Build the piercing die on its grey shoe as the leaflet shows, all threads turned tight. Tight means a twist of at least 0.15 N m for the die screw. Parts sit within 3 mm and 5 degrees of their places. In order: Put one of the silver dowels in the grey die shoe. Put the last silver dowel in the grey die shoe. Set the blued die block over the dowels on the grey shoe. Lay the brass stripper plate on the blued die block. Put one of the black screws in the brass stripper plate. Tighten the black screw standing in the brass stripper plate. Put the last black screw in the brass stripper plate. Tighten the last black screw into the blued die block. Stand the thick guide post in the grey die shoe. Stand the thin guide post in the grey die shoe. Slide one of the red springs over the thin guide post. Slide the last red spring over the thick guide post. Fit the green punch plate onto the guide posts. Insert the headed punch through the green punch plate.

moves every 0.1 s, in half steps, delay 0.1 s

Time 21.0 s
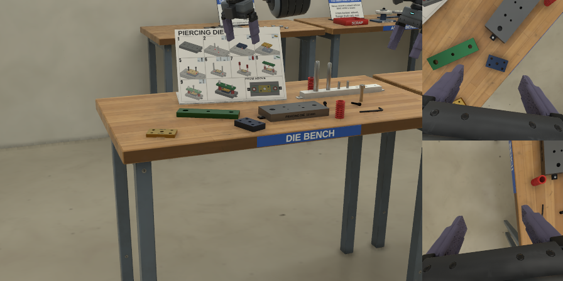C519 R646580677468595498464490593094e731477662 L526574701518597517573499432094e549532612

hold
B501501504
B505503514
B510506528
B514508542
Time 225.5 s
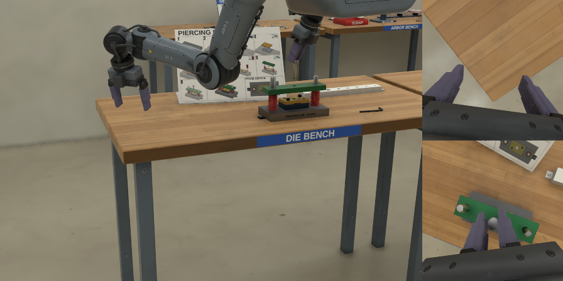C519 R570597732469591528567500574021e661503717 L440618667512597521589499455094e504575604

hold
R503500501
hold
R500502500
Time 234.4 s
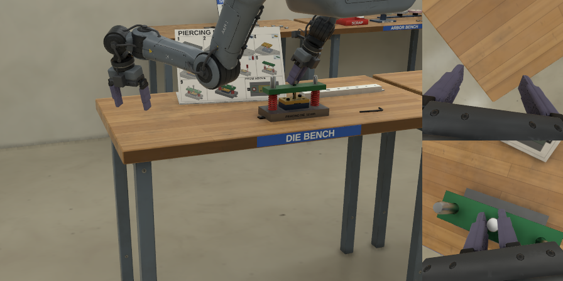C519 R570615732462589526567507574021e661512716 L440618667512597522589499455094e504575604

R504514494494500489500
R502514495499500492500
R502512495505500496500
R502510495508500499500
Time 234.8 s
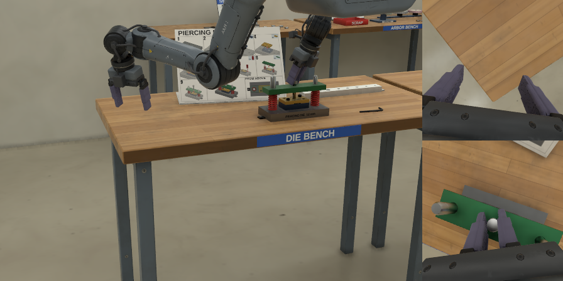C519 R570615732467591524567505574021e657511718 L440618667512597522589499455094e504575604

hold
R502508495
R501504497500500500500
R499500498
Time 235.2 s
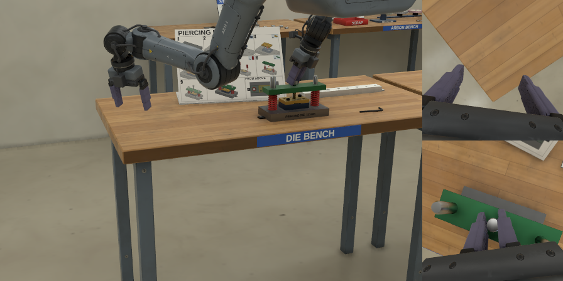C519 R570615732467590528567502574021e658512717 L440618667512597522589499455094e504575604

R499498498
hold
hold
R500498500500500500516
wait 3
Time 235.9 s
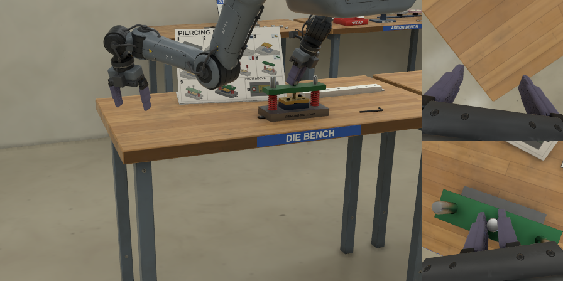C519 R570615732467590528567502574021e658512717 L440618667512597522589499455094e504575604

hold
hold
R500502500
hold
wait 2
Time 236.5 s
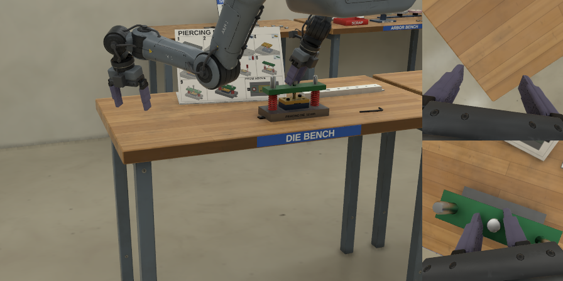C519 R570615732467590528567502574037e658512717 L440618667512597522589499455094e504575604

R502484499
R502468499e508480499
R501474502494498496500
R501492497490498489500
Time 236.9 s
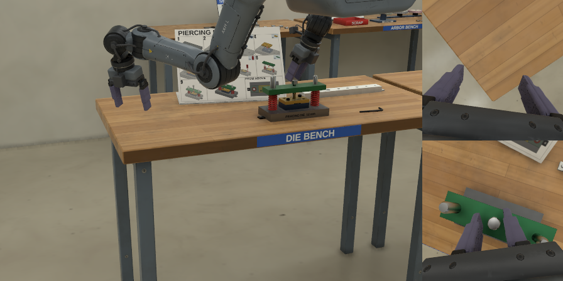C519 R570611732467590528567502574037e659510717 L440618667512597522589499455094e504575604

R502500495485498482500
R505502496482496477500
R503502497481496475500
R504504494481498475500
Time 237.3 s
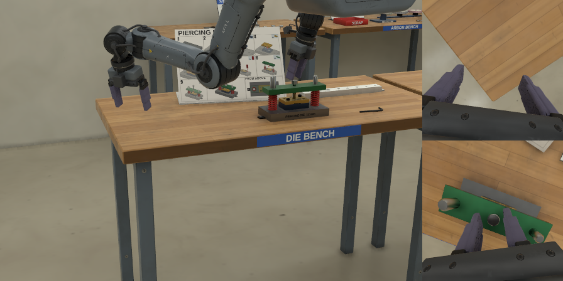C519 R571611731480597516566501576037e651507720 L440618667512597522589499455094e504575604

R504502494482498477500
R505502496483498481500
R503502497487498486500
R503500497492500490500
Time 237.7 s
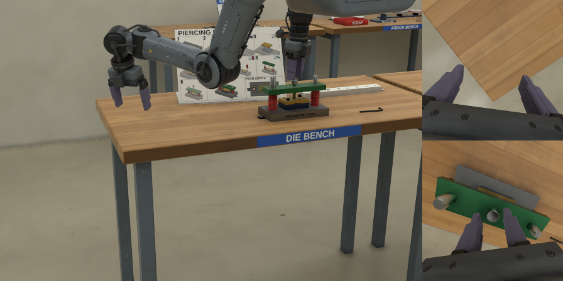C519 R572611730496600502565501576037e640506722 L440618667512597522589499455094e504575604

R502500499496500495500
hold
hold
R499500498500500500463
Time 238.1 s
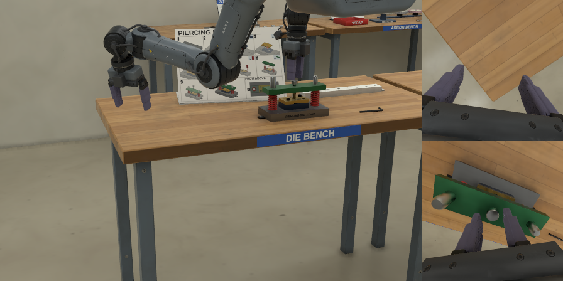C519 R572611730499600500564501576037e637506723 L440618667512597522589499455094e504575604

hold
R500500500
hold
hold
hold
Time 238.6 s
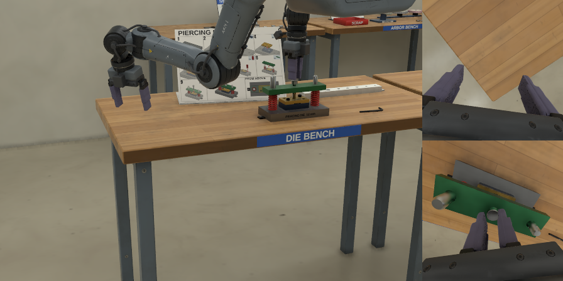C519 R572611730499600500564501576014e637506723 L440618667512597522589499455094e504575604

hold
hold
R500502500
R502508499
R502514499499500498500
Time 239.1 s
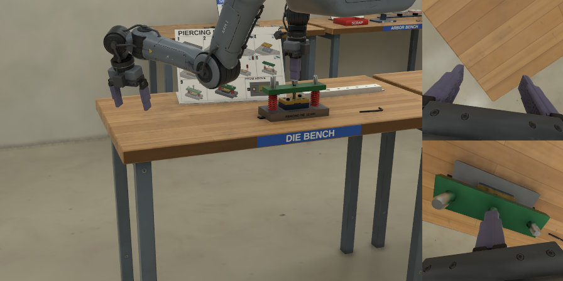C519 R572611730499600500564501576000e637506723 L440618667512597522589499455094e504575604

R503518497
R502522495
R502528495
R502530495
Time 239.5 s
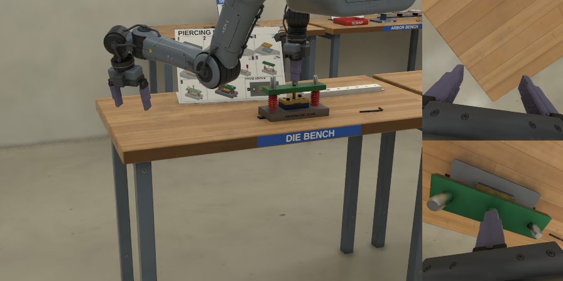C519 R573613730500600500565501576000e636507723 L440618667512597522589499455094e504574604

R502524495
hold
R501514497
R498506501e492496501
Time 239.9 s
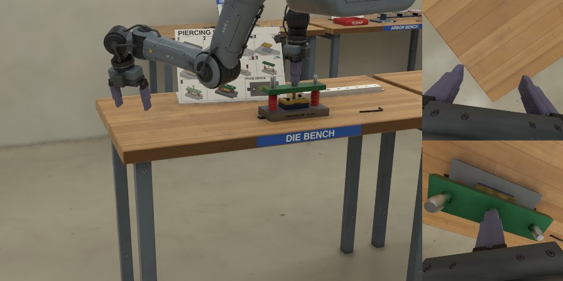C519 R573614730500600500565500576000e636507723 L440618667512597522589499455094e504574604

R498504501 Le499502498
hold
hold
hold
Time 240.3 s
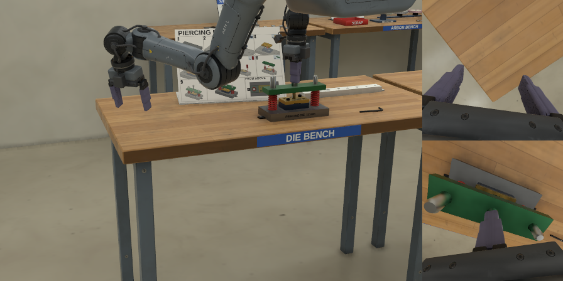C519 R573614730500600499565500576000e635507723 L440618667512597522589499455094e504575604

R502486495
R509468484
R519450470
R529442456500500500540
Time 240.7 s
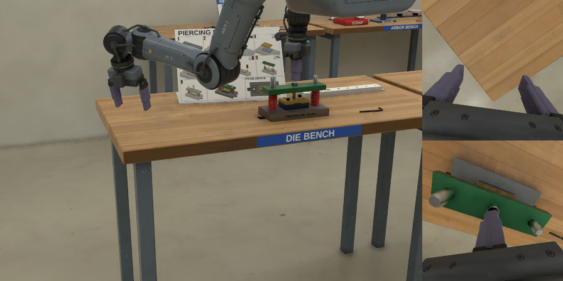C519 R573611728500600500565501576000e637505723 L440618667512597522589499455094e504575604

R529440450500500500540e544468493
R528446452500500500540e535468492
R523458463500500500540
R514472474500500500540
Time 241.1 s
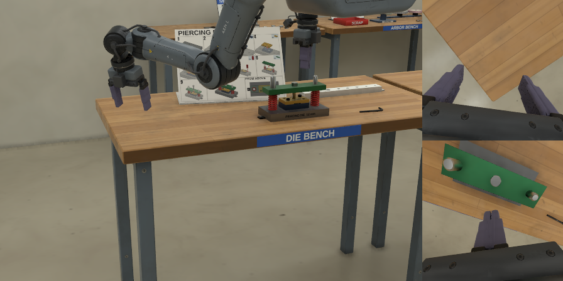C519 R580598718499600500565500576008e647499721 L440618667512597522589499455094e504574604

R508486487500500500540
R503496497499500498534
R500500500
hold
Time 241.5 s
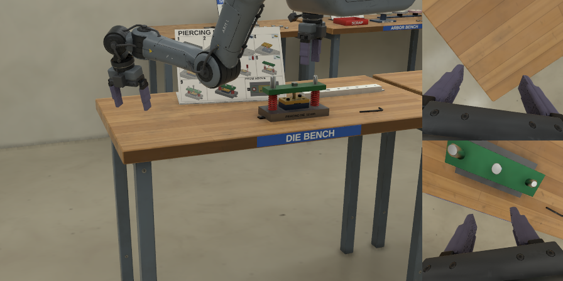C519 R582594715499600500565500576065e650497721 L440618667512597522589499455094e504574604

hold
hold
hold
hold
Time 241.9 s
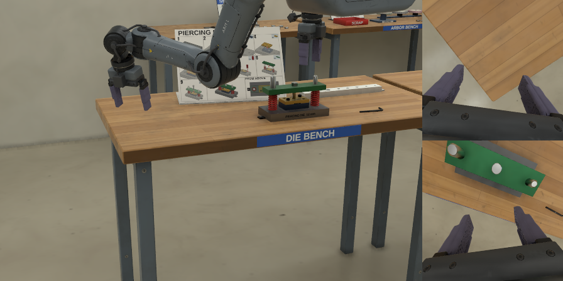C519 R582594714500600500565500576070e649497721 L440618667512597522589499455094e504574604

hold
hold
hold
hold
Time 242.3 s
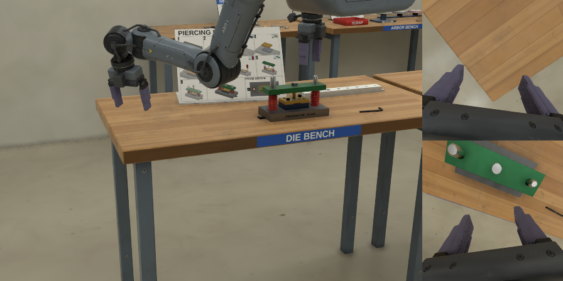C519 R582594714500600500565500576070e649497721 L440618667512597522589499455094e504574604

done
